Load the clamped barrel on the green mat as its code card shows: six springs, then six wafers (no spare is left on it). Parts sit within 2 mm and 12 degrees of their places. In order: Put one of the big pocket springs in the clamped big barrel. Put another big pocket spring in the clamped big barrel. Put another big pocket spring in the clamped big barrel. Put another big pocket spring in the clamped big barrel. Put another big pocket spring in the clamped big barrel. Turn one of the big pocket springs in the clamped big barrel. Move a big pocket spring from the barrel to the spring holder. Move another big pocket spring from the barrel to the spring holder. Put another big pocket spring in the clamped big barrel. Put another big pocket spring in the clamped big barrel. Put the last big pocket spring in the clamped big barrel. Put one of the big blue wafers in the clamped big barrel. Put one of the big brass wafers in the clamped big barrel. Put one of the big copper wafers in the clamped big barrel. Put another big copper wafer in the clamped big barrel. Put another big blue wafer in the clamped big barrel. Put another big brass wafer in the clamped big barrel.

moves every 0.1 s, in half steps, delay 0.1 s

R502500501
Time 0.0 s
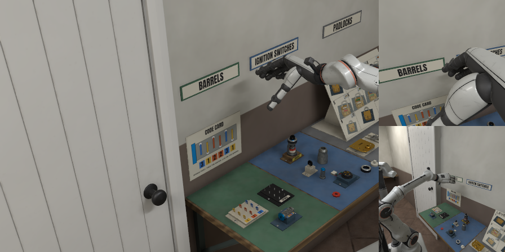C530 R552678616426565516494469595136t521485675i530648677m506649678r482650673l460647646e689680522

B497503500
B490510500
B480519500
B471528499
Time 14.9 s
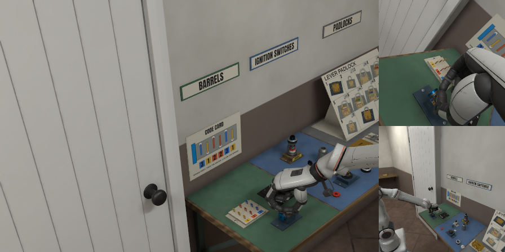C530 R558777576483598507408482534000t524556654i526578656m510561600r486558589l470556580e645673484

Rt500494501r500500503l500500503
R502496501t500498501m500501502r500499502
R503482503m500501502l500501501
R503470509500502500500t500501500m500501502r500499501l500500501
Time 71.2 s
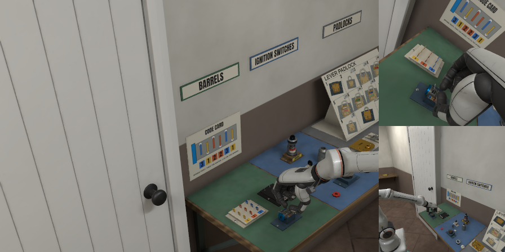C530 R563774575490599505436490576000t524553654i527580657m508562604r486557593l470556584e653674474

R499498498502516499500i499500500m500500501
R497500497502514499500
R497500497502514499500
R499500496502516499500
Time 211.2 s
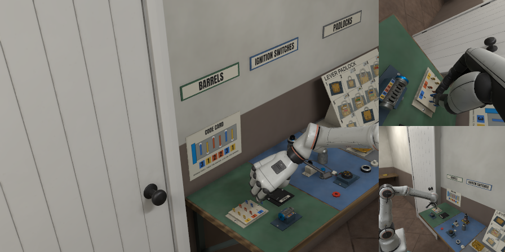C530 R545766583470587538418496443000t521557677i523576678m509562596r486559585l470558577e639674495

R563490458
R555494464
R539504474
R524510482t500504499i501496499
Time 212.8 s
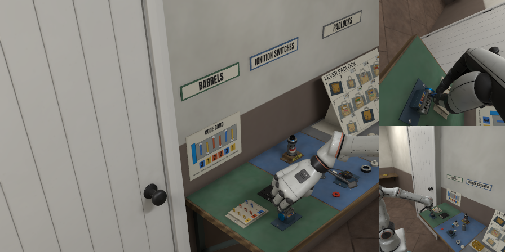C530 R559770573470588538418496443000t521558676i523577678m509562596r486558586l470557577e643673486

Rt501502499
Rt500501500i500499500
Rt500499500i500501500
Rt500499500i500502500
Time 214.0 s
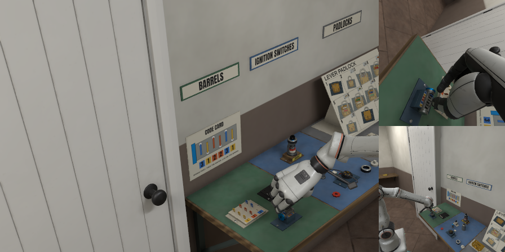C530 R559770573470588538418496443002t521549677i522584678m509561602r486557591l470556582e643673486

Rt500499500m499501503
hold
Rr500500501
R500498500t500503500i500498500
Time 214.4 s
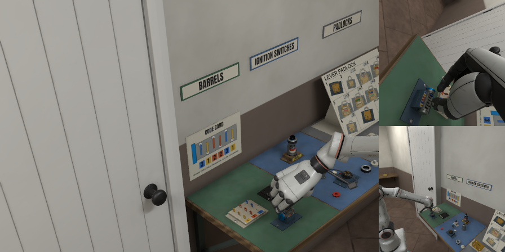C530 R559770573470588538418496443004t521548677i523585678m509562605r486557593l469555584e643673486

R494486500
R481476501t500505499i500496499m500500496r500500496l501501497
R457480504t501500500i499500500m501500500r500499500l501500500
R431492508t500503499i500497499m500500499r500500499l501500500
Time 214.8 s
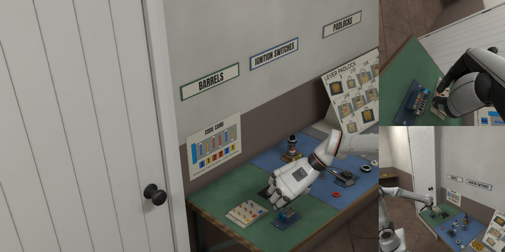C530 R556767574470588538418496443000t521552676i523582677m509562603r486557592l470556583e643673486

R411502511t500499501i500501501m500500502r500500502l500499502
R402506512t500501500i500499500
R409508510t500503499i500497499m500500496r500501497l500501497
R424510509t500499500i500500501m500500501r500500501l500500501
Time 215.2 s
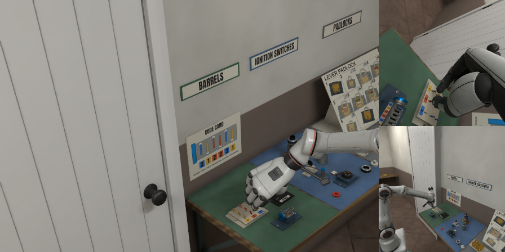C530 R536768576471588537418497443000t521552676i523582678m509562605r486557593l470555584e637674495

R452516507i500502501
R474522503m500500503l500500502
R489524501
R498522499l501500500
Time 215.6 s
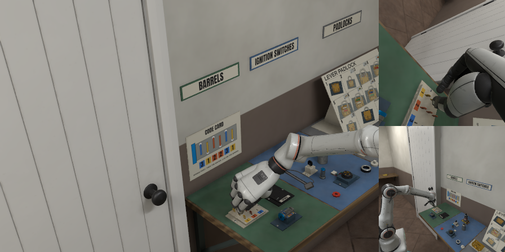C530 R526773578471588537418497443000t521551676i523582678m509562606r486557594l469555585e630676502

R502512499
hold
hold
hold
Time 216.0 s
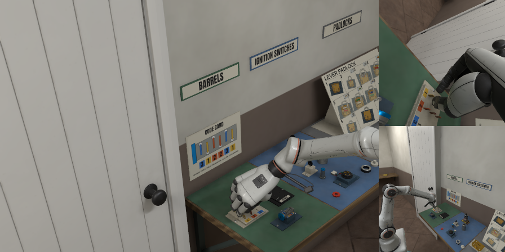C530 R526775578470588537418496443000t521551676i523582678m509562606r486557594l470555585e629676503

R502504499
R502508499
R502510501
R502510501
R502510499
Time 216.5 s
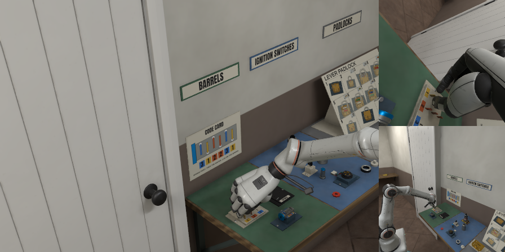C530 R526777578470588537418496443000t521551676i523582678m509562606r486557594l470555585e629676504

R502508499
hold
hold
Rt500502500i500497500
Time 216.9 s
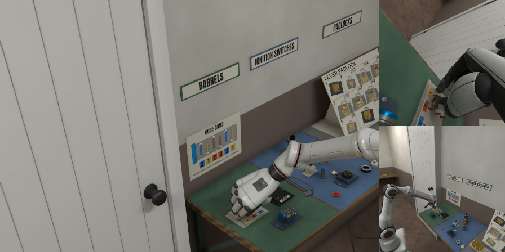C530 R526779578470588537418496443000t521551676i523582678m509562606r486557594l470555585e629676504

Rt500504500i500495500
Ri500494500
Rt501504500i501494500
Rt501504500i500499499
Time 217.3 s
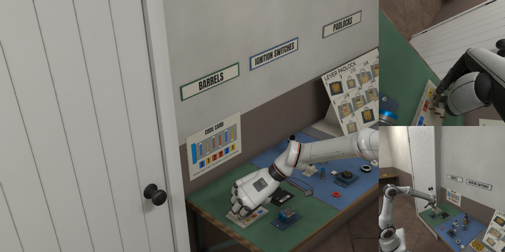C530 R526779578470588537418496443000t521554676i523579679m509562606r486557594l470555585e629676504

Rt501500500i501496499
Rt501503499i501493498m500500498r500500498l500500498
Rt501504498i501493498m500499495r500500496l501500496
Ri501494498r500500496
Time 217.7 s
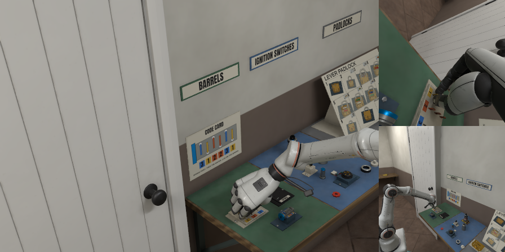C530 R526779578470588537418496443000t521555676i523575678m509562604r486557593l470555584e629676504

Rm500500495r500500496l501501496
Rt500503499i500497499m500500496r500500496l500501497
Rm500500496r500501497
Rm500501498r499501498l500501498
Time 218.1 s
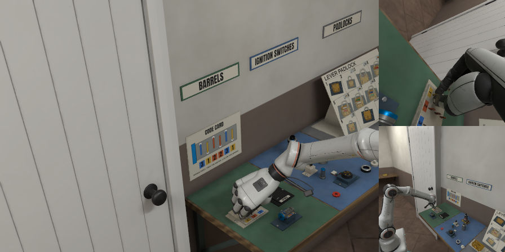C530 R526779578470588537418496443000t521555676i523574678m509562598r486557588l470556579e629676504

Rt501504499i501496499r499502498
R502492499m500501499
R502486499i501495499m500500498r500501498l500500499
R500480500t500503499i500496499m500500499
R500476500
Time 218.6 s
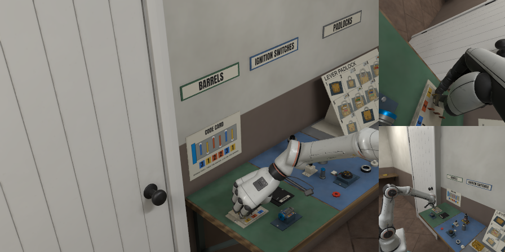C530 R526777578470588538418496443000t521555676i524574678m509563595r486558585l469557577e629676504

R502462499m500500501r500500501l501500501
R502450499499504498500
R502456501500512494500
R502472499498520491500
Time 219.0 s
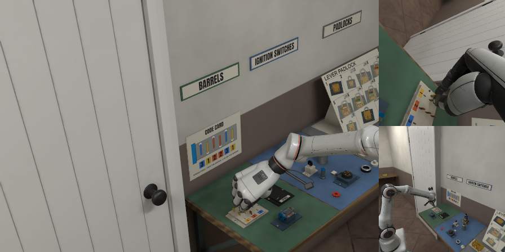C530 R526770578471588538417497444000t521555676i523574678m509562596r486558586l470557577e631675501

R504486499497526489500
R504488499496530486500
R506490500496532486500
R506492500495532488500
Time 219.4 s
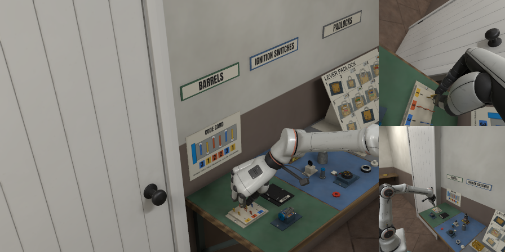C530 R527766578486591539408503460000t521555676i523574678m509562596r486558586l470557578e632675498

R506492502495532488500
R506492502495534488500t501504499
R508492502495534490500t501505499r500501499l500500499
R507492504493534489500i501496499m500500499
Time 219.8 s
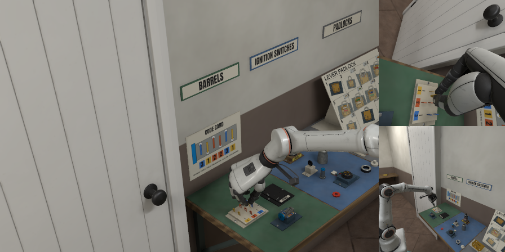C530 R529765578505593536402511484000t521555676i523574678m509562596r486558586l470557578e632674497

R509494505493534489500r500501498
R510496503492534491500i501495498l501500499
R511494503492536491500
R511492505492536491500
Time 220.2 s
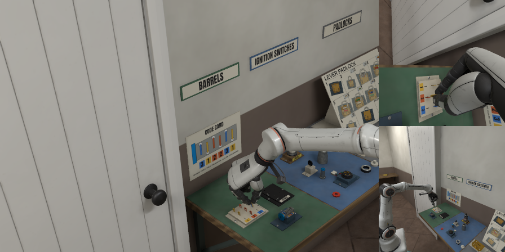C530 R532764579521594525403519512000t521555676i524574678m509562595r486559584l470557576e628675499

R511494505493534494500
R513494506493534496500
R515494507493534496500
R515496507493534496500
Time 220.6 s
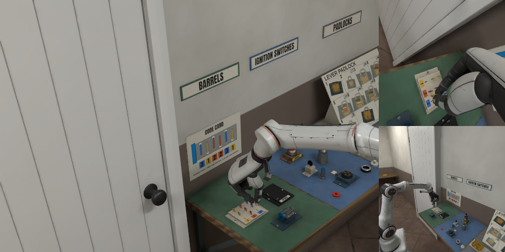C530 R535763579530595514409524533000t521555676i524574678m509562595r486559584l470557576e627676500

R517496505495536496500
R518496503495536496500
R518496503497536497500
R518496503496534499500
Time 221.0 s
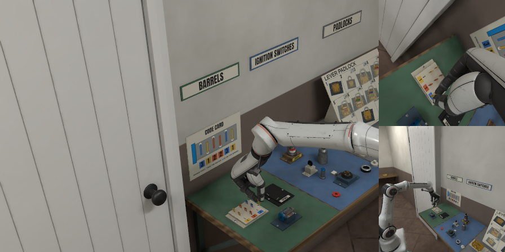C530 R539762580534594498424529558000t521555676i524574678m509562595r486559584l470557576e625676501

R520494504496536499500
R522496502499536498500
R521498500501534498500
R521498500501534498500
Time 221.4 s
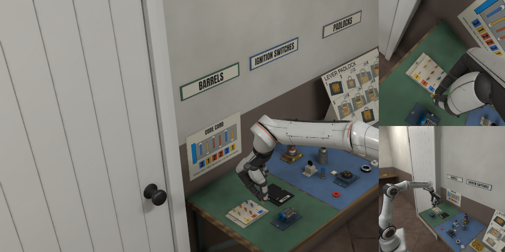C530 R542762580532594488440530574000t521555676i524574678m509562595r486559584l470557576e624676502

R521496500501536498500
R521496498502536499500
R520498498504536499500
R520498498505534497500
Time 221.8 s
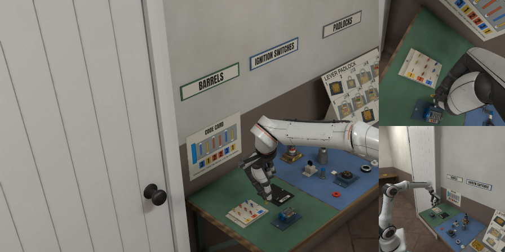C530 R546762579528594480463530588000t521555676i524574678m509562595r486559584l470557576e625676501

R520496496506534495500
R520498496506534495500
R518498495506534493500
R518500495507534492500
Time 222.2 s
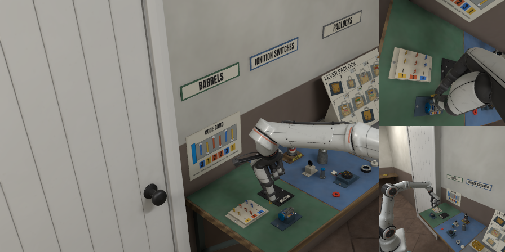C530 R550761579523594477489526596000t521555676i524574678m509562595r486559584l470557576e625676500

R516498494507534492500
R516500494507534492500
R514500494505534489500
R514502494506532487500
